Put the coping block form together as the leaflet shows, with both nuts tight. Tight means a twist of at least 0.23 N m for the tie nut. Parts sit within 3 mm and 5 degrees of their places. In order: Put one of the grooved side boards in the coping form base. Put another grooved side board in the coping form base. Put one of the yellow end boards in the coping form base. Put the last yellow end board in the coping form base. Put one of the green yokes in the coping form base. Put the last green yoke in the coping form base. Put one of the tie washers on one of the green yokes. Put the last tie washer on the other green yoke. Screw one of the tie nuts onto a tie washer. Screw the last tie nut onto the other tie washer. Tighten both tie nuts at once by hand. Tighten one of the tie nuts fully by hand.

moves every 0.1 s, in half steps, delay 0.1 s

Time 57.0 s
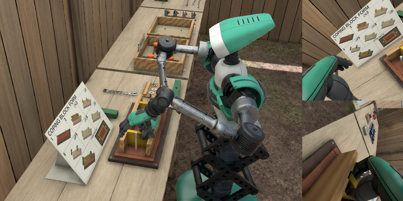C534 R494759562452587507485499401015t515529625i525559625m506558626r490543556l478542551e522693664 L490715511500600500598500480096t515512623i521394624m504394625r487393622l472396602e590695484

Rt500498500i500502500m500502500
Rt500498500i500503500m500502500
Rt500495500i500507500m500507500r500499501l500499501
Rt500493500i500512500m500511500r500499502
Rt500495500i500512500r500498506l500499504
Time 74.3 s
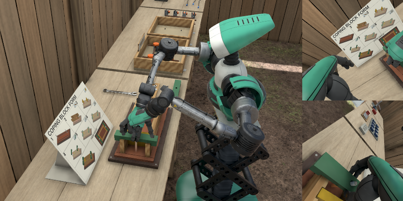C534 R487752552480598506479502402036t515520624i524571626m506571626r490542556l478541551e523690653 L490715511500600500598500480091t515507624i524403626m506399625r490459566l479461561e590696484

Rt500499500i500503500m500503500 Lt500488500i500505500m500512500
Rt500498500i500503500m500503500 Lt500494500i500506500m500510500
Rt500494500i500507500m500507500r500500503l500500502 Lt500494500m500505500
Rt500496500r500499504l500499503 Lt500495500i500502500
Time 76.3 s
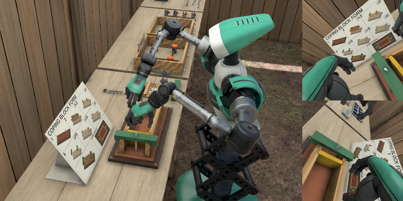C534 R484731593487599508452501412051t514514625i524579626m506580626r490540566l478539560e531676690 L493721535500600500600500492058t515490624i524417625m506417625r490460566l479461560e584694485

R490482629497528493500e554506593 L514530628500482500500
R490482629497526493500 L512532628500482500500
R490480629499526495500 L513530629500482500500
R492480630498526496500 L513530629500482500500e400464577
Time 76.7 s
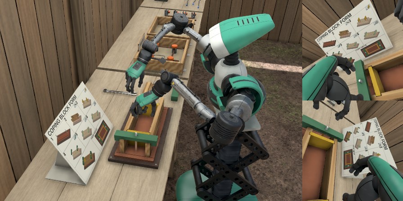C534 R483726624493600507433500425051t514514625i524579626m506580626r490540566l478539560e545679715 L497729567500600500600500506058t515490624i524417625m506417625r490460566l479461560e562686496

R492480630498528496500 L513530629500482500500
R492480630498528496500 L514530628501482503500
R490480629498526496500e564526548 L516530629502482501500e413484621
R490480629498526496500 L515530630502484501500e428486632
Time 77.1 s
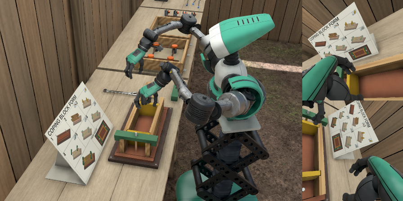C534 R481722649496600505421500438051t514514625i524579626m506580626r490540566l478539560e556684726 L499735591500600500598500518058t515490624i524417625m506417625r490460566l479461560e546682512

R490480629497526498500 L514528620500484500500
R491480628497526498500 L513526606500486500500
R492480619497524498500 L511520586502490501500
R494482604497522498500 L509514559502492501500
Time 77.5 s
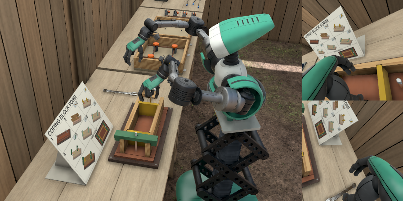C534 R479718677499600502411500455051t514514625i524579626m506580626r490540566l478539560e569690734 L502741617501600500596500530058t515490624i524417625m506417625r490460566l479461560e533681540

R495486579498518499500 L504506533
R497490556501512498500 L502502513
R497494533501508498500
hold
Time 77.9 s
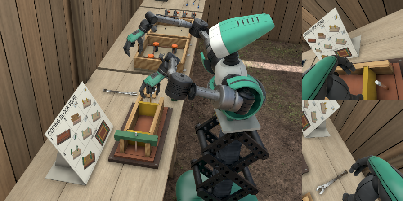C534 R479715695500600500406500467051t514514625i524579626m506580626r490540566l478539560e574694736 L504743626500600500594500533058t515490624i524417625m506417625r490460566l479461560e531682549

hold
hold
hold
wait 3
R500498500 B499499497
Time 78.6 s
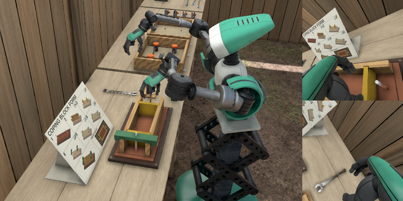C534 R478715697500600500405501468051t514514625i524579626m506580626r490540566l478539560e574694736 L504743625500600500594500533058t515490624i524417625m506417625r490460566l479461560e531682549

B497497487
B494493473
B491489459
B487486447
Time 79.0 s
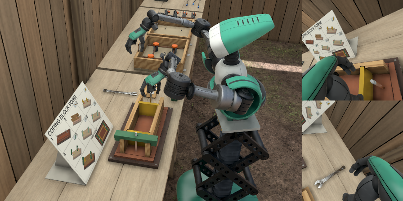C534 R482715702501600501404501472051t514514625i524579626m506580626r490540566l478539560e580694739 L505743630501600501596499529058t515490624i524417625m506417625r490460566l479461560e530682554

B485484437
B483482430
B483481427
B482481426
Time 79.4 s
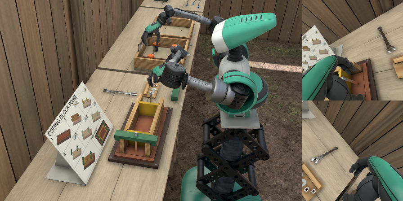C534 R507715731501600500400501490051t514514625i524579626m506580626r490540566l478539560e610694749 L517743656500600500599499511058t515490624i524417625m506417625r490460566l479461560e526682576

B483482428
B484483433
B486485442
B489488452
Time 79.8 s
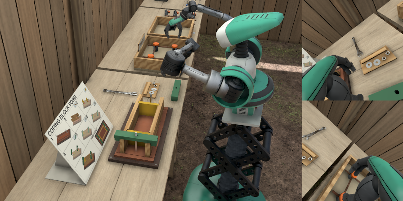C534 R547715761500600500401500514051t514514625i524579626m506580626r490540566l478539560e653694753 L538743686500600500599500488058t515490624i524417625m506417625r490460566l479461560e529682607

B492491465
L495500497500500500500 B495494479
hold
hold
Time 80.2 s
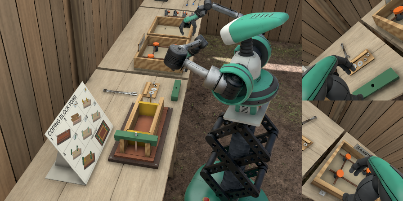C534 R564715769500600500403500522051t514514625i524579626m506580626r490540566l478539560e665694753 L548743695500600500598500479058t515490624i524417625m506417625r490460566l479461560e531682616

hold
hold
hold
L501516503
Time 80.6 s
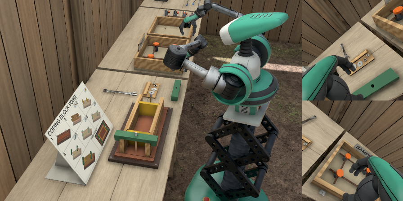C534 R563715769501600500403501523051t514514625i524579626m506580626r490540566l478539560e665694753 L547743695500600500598500479058t515490624i524417625m506417625r490460566l479461560e531682616

L495534504
L491552504500498500500
L490558505
L492552505500498500500
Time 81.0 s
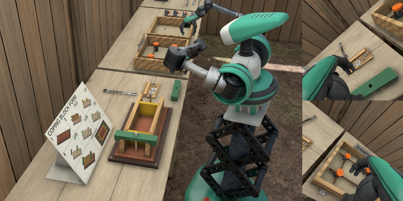C534 R563715769500600500403500523051t514514625i524579626m506580626r490540566l478539560e666694753 L547749696500600500598500479058t515490624i524417625m506417625r490460566l479461560e531686617

L495534504
L497516501
L500506500
hold
